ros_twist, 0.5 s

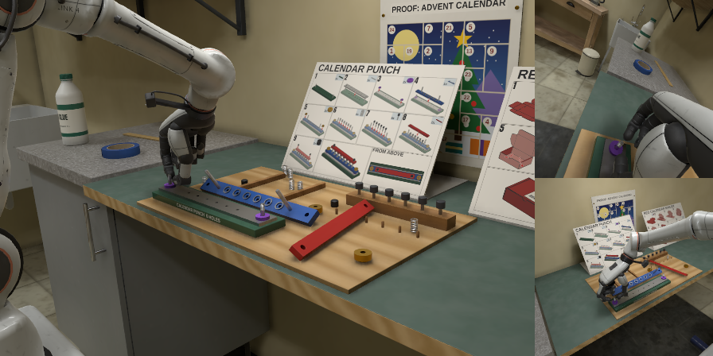R 538 241 899, -10 7 -99, 26 96 5, 14, tips 24 42 155, 24 92 156, 9 62 105, -14 57 94, -30 55 85. Base. Camera -57 -750 1229, 63 72 -28, 74 -67 -5

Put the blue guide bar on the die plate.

twist: {linear: {x: 0.065, y: -0.123, z: 0.088}, angular: {x: 0.00, y: -0.19, z: 0.39}}
gripper: {position: 0.010}
thumb: {thumb_x: 0.001, thumb_y: 0.004, thumb_z: -0.001}
index: {index_x: 0.002, index_y: -0.005, index_z: -0.001}
middle: {middle_x: -0.001, middle_y: 0.000, middle_z: -0.004}
ring: {ring_x: -0.001, ring_y: 0.000, ring_z: -0.002}
little: {little_x: 0.000, little_y: 0.000, little_z: -0.002}
cmd_vel: {linear: {x: 0.000, y: 0.000}, angular: {z: 0.000}}
